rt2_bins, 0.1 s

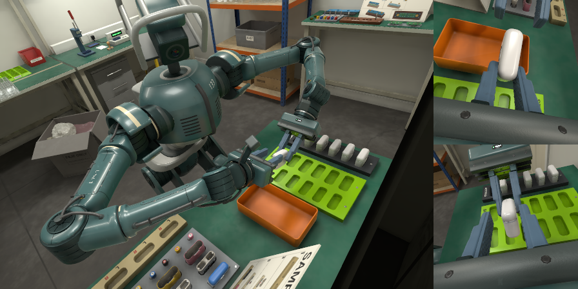R 391 -15 175, 0 94 -35, 100 0 1, 36. L 393 46 130, 0 -85 -53, -100 1 -1, 21. Base. Camera 667 -430 643, -59 50 -63, 73 67 -15

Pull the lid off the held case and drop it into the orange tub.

0 129 136 124 128 128 128 173 128 128 128 128 128 128 255 128 128 128
